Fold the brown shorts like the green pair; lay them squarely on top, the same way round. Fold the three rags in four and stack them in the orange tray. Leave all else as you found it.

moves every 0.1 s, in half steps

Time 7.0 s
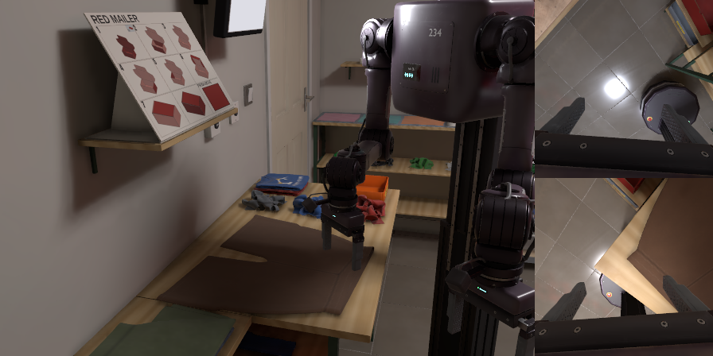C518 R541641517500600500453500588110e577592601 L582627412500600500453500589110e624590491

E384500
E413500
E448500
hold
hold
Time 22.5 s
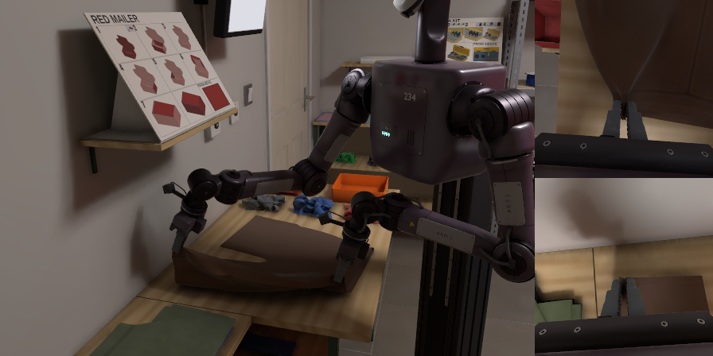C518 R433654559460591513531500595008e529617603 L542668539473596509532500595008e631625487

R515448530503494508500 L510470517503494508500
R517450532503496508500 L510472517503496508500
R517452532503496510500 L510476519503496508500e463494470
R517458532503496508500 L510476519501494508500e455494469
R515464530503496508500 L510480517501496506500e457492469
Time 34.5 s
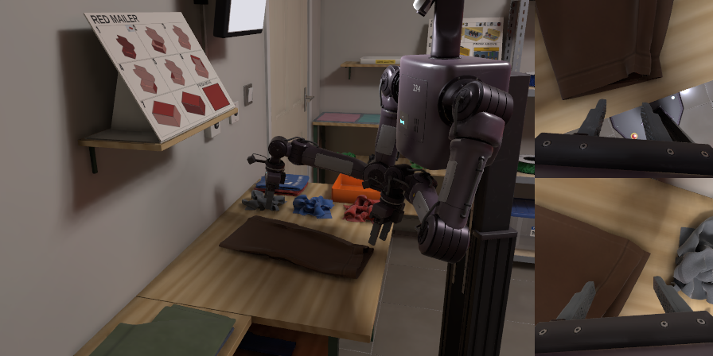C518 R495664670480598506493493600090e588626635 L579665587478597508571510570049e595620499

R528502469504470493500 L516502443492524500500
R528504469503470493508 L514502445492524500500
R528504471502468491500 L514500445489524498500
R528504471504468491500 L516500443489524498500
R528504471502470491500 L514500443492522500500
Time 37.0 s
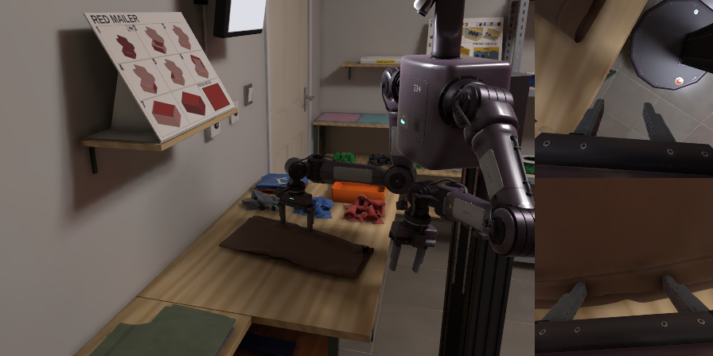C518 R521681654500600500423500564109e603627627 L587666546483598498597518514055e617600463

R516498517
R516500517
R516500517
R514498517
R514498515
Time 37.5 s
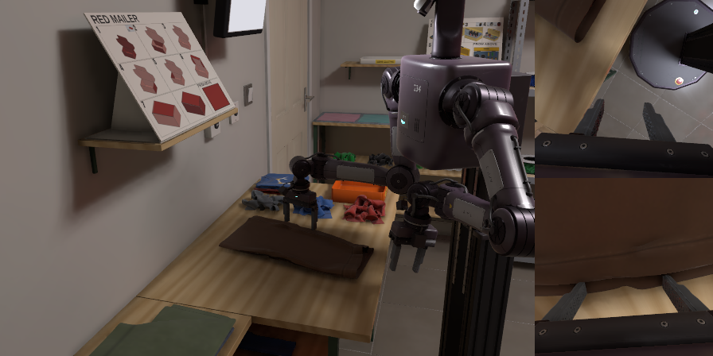C518 R524681658500600500423500564109e605627626 L587666546483598498597518514055e617600463

R511492512
R510486510
R508482508
R508478506
R505478505
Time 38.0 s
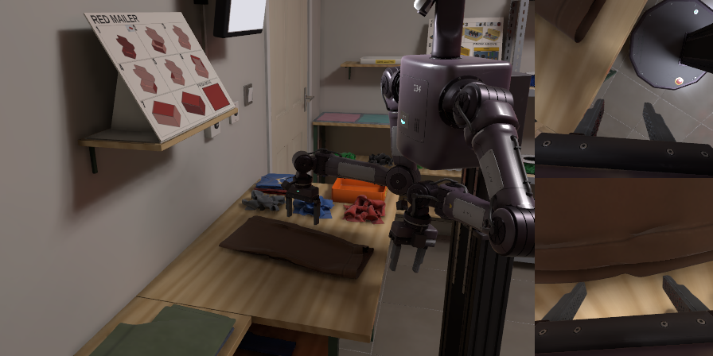C518 R527677661500600500423500564109e604627622 L587666546483598498597518514055e617600463

R505484505
hold
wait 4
L502500501
R500500502
hold
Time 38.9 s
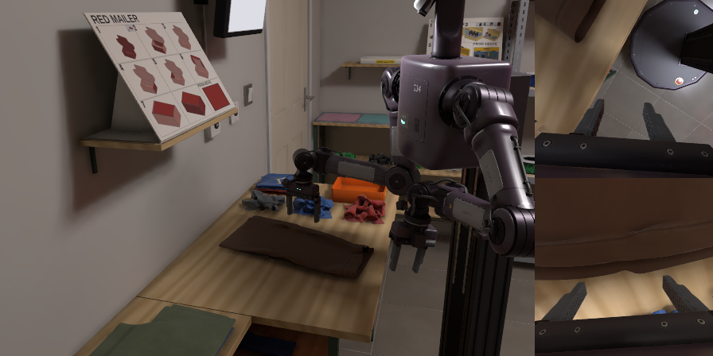C518 R527676661500600500423500564109e604627621 L587666546483598498597518514055e617600464

hold
hold
hold
Re515500511
Re524500515
Re520502516
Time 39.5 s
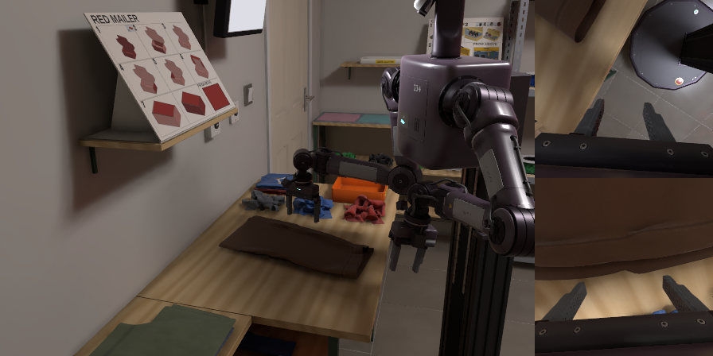C518 R527676661500600500423500564109e606627623 L587666546483598498597518514055e617600464

hold
Re514500515
Re517500521 L500498502
R505496497
R510488491500496500500 L502500501
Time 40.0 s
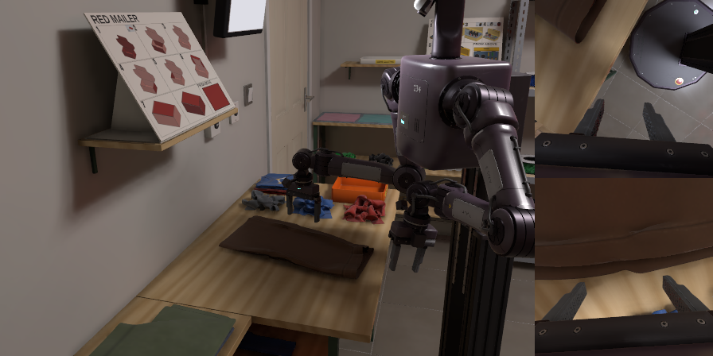C518 R527675661500600500423500564109e610627626 L587666546483598498597518514055e617601464

R516480482500494500497 L502500501500500500503
R523472474500490500500 L501502504502500500500
R530468469500488500500e533492492 L501502504502500500505
R534464461500486500500e543490498 L501502504
R541466454500482500500e552486502 L499502504502500500507
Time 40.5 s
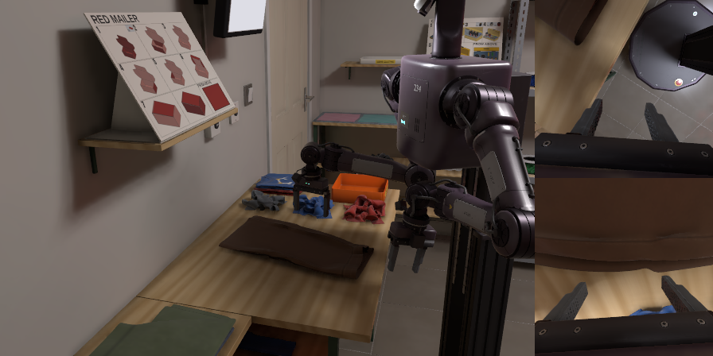C518 R534668653500600500417500556106e618625624 L587667547483599499598517514060e619602465

R547476444498480500493e564482510 L499502506
R551488437499478502489e572476520 L500502508502500500500
R553496434499476504500e575470522 L497502507504500499500
R552500433497476505497e572466518 L497502507504500499505
R552500431495476505500e567462522 L499502506502500500500
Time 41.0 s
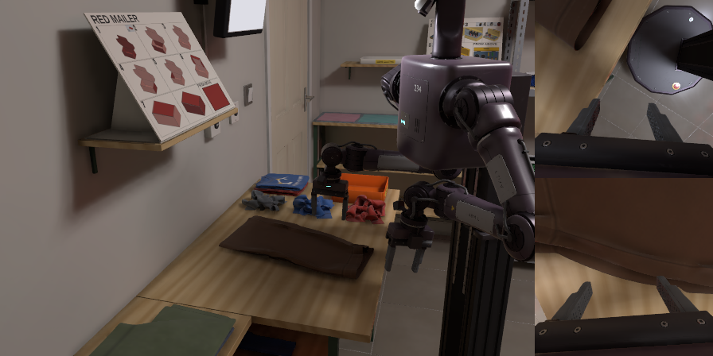C518 R549665634496600499406497534092e639617629 L586668549484599502598515514067e627605468

R551502429497476505497e561460533 L497504505502500500500
R551502429497476505500e550460556 L497504507502500500500
R553504426497476505497e535462580 L497504507502500500505
R552506424497476505500e510468604 L497502507502500500500
R552506422495474505497e477478622 L498502509504500499500
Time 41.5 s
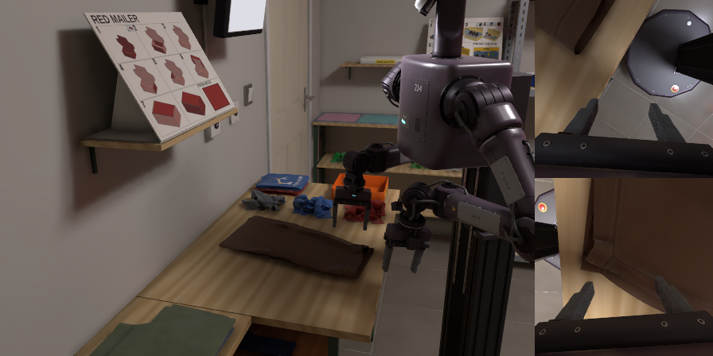C518 R561665615493600496401493514086e649607651 L586669550485599504598514515072e633607472

R550508423495476505500 L496504507
R548510425495478505497 L497504505502498500504
R543512430497480503500 L497502503502498500500
R537512440499482502500 L499502502
R531510448499486502500 L499502502502500500500
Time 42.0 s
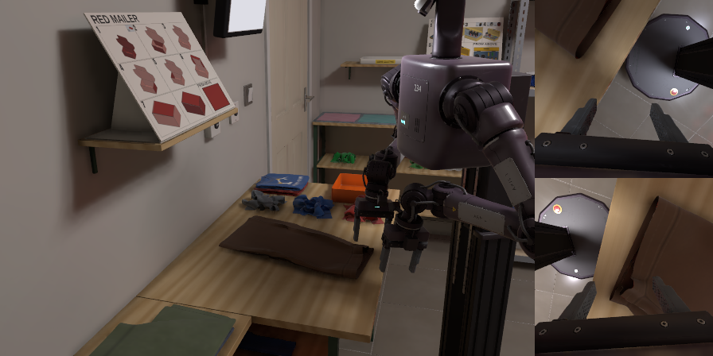C518 R575668594490599492401489492080e622607679 L584670552486599506598513516076e639609477

R525510459499488502500 L500502502
R519508469497490503500
R512504479498494500497 L500500502500500500503
R506502490500498500500
R501500498
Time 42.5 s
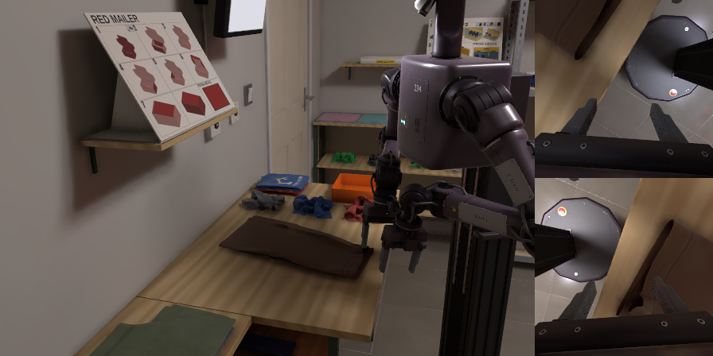C518 R579670588489599490402488486080e610610680 L584670552487599507598512516076e642610479

hold
L500498500500500500503
hold
L502500500
hold
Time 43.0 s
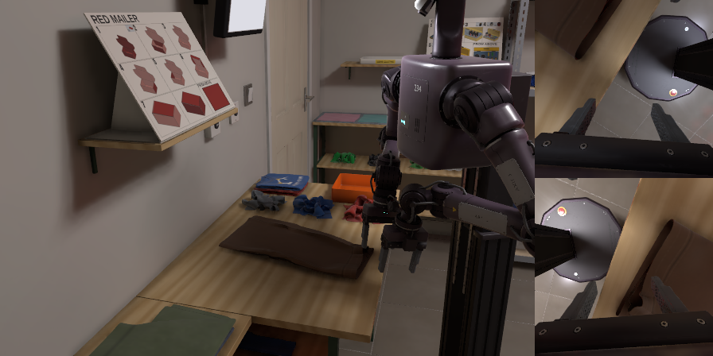C518 R579670588489599490402488486077e610610680 L584670552487599507598512516079e642610479

hold
hold
B502501494
B505502481
B509504467
B512506455
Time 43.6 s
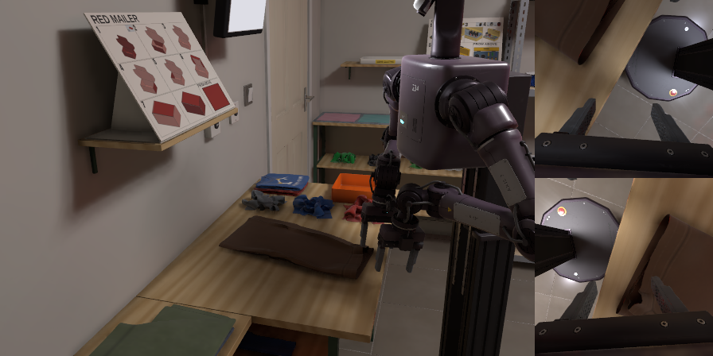C518 R578670589489599491401488492077e613610679 L581670553487599507599512511079e635610477

B515507445
B517508437
B519508431
B519508429
B519508429
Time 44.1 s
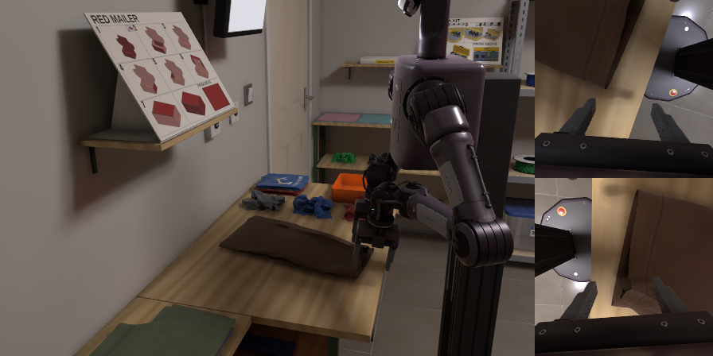C518 R572670596487599494402488516077e629610675 L566670560489599510598512486079e600610473

B518508432
B517507439
B514507448
B511505458
B508504470
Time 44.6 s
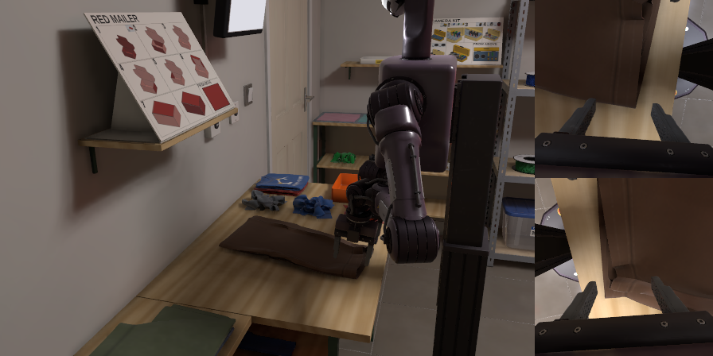C518 R569670602486599496408488536077e642610667 L556670568492599512593512466079e569610477

B504502485
hold
hold
hold
hold
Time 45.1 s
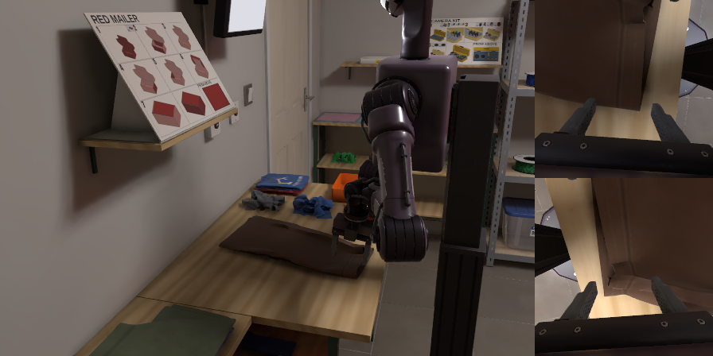C518 R569670604485599497409488540077e643610666 L555670570492599513592512462079e565609478

hold
R500512500 L500514503499500501500
R500526500503502500500 L500526506496502501500
R500534500504502499500 L499534507
R499536499504502499500 L496536507497502503500
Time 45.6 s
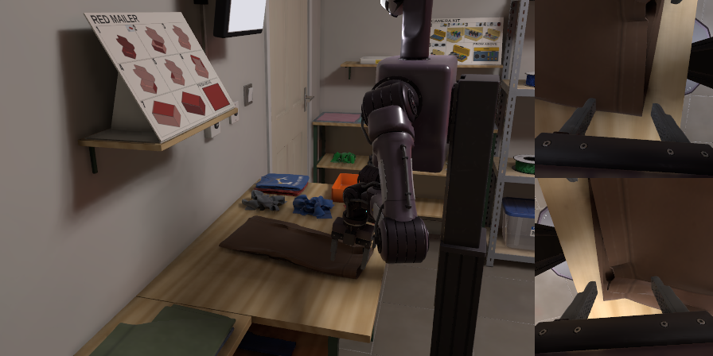C518 R568675604486599499409488540077e640611667 L554675571492599511591512461079e568611480

R501530496 L500530503
R501524499 L499522501
R501520499 L503520500
R501518499 L504518499
R503514500 L501514499500500500500
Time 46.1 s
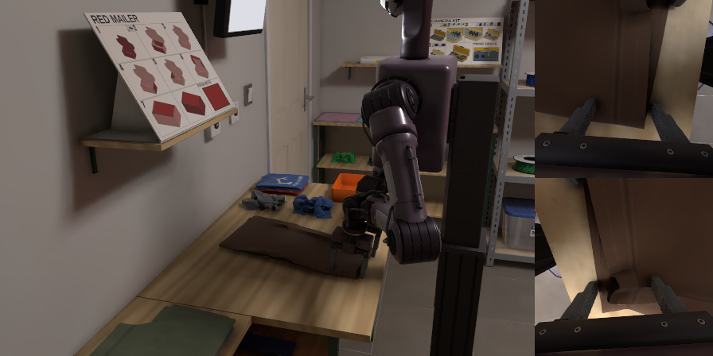C518 R568682604486599500410488541077e636612668 L554682572491599510591512460079e574613482

R501508499 L501510499
R500510500
hold
hold
R499506496497500497500 L500508500500500497500
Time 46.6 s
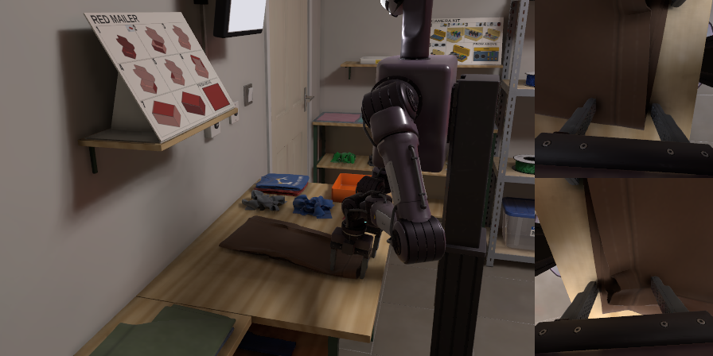C518 R568682603488599500409489541077e638612667 L554682572492599509591511460079e576613483

R500506500496500493494 L499508499499500493493
R500506500 L499506499499500496500
R499504501501500501490 L497504500501500501486
R494504503501500501490 L494504500
R489502506500500503490 L491504503501500504479
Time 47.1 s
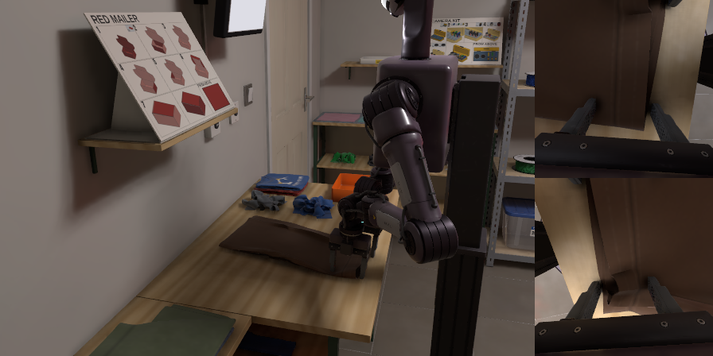C518 R569683603492600498409493540067e643614659 L554683572497600508591506460070e582613485

R487502507501502504500 L484502504
R484502507501502504490 L484502504501500504490
R484502507501500504500 L487504504501500504500
R489502506501500504490 L487502504501500504494
R487502507503500506490 L486502506503498506500
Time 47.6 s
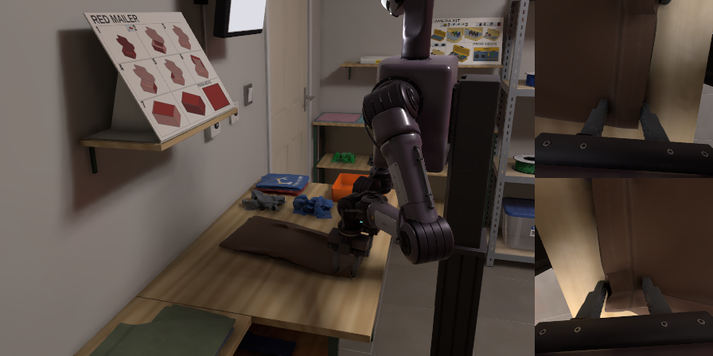C518 R567683604490600499409492541051e641614660 L552683572494600508591508460044e580614485

R487502507501500504490 L489502506504498504492
R487504507501500504500 L487502507504500504500
R491502506501500504490 L493502504501500504493
R490502507503500506490 L489504506503500506500
R493502504503500506495 L490502504503500506493
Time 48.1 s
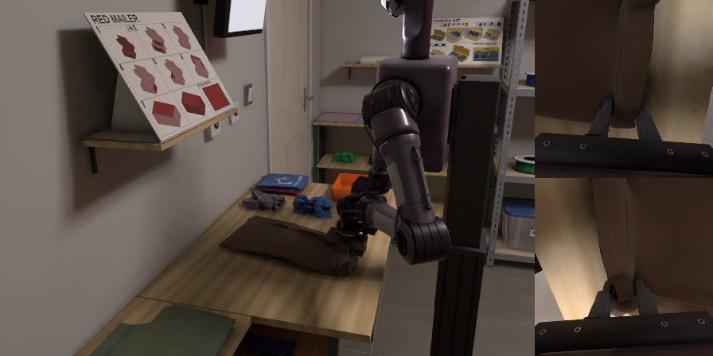C518 R564683605486599501409487541029e638614664 L550683573491599510591512460032e579614485

R491502506503500506500 L487502504503500509500
R490502504503500506490 L491502503503500506493
R487502504503502509490 L489502506504500507500
R493502504503500509490 L493502504504500510491
R494502503503500506500 L491502506504500510500
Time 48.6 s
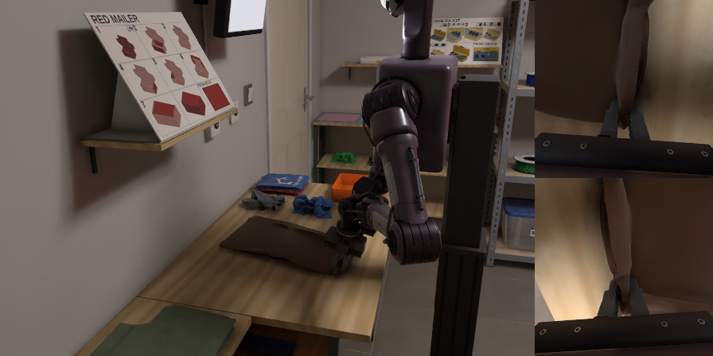C518 R562683606480598503411480541013e629612673 L547683575484598513590520461010e573614484

R497502503503500506500 L496502501503500506500
R500502503501500504493 L499502499503500503495
R500504503501500501493 L499502499501498501495
R503502500500500500495 L501502499
R503502500499500499495
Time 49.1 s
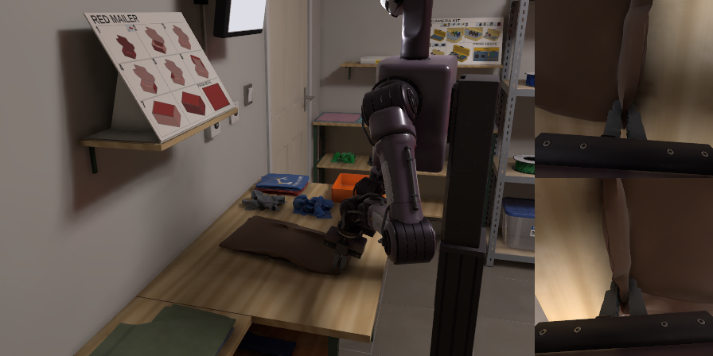C518 R561683607477597505412477541011e624610677 L547683575481597514590523462007e571613483

R501504499499500499495
R504504499501500499500
hold
hold
hold
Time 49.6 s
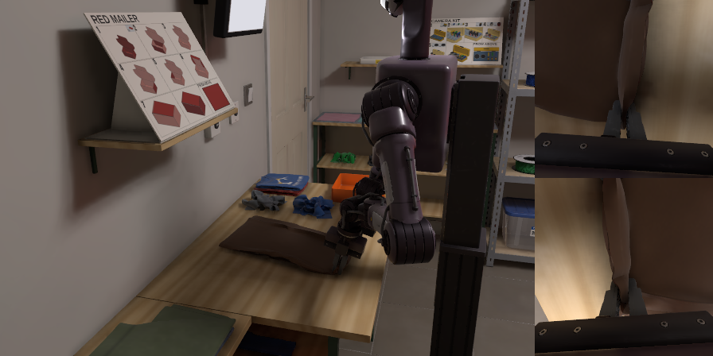C518 R561683607477597505412477541011e624610676 L547683575481597514590523462007e571613483

hold
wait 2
R500496500500500500500 L500494500499500501500e494504503
R497486503500500503500 L496486501500500503500e482502501
R493476504503500506500 L493476504503500506500e465500498
R490470504503500509500 L490468504504500507500
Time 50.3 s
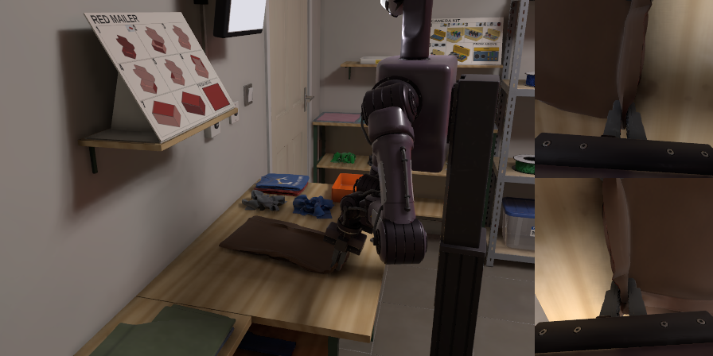C518 R560679607474596506412474540010e622609679 L546679576478596516589526462007e567614483

R484462507503500509500 L484462507506500509500
R480456508504500510500 L480456508506500511500
R477454511504502513500 L476454510507500513500
R470452515504502516500 L470454512507498513500
R466454517504500510500 L467454515504498510500e389494556
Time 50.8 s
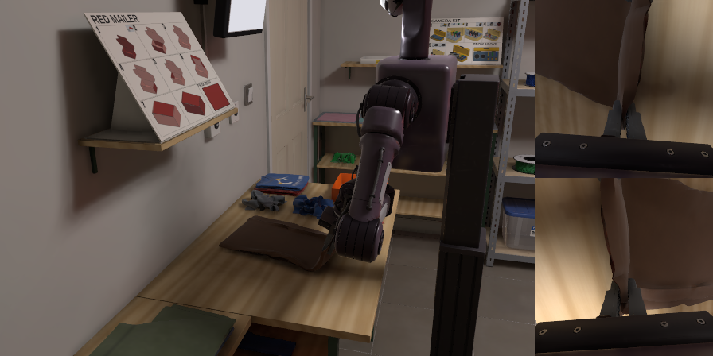C518 R552667611462592509417462540010e609602687 L539666579468592522586538465007e546614488

R462456518504500507500 L462456518503500509500e381476556
R460458519504500507500 L456458518501500507500e409468533
R452458522503500509500 L453460521501498507500e453478507
R450462521501502507500 L450462524503498506500e496494493
R447466524504502507500 L449464525504500507500e524510487
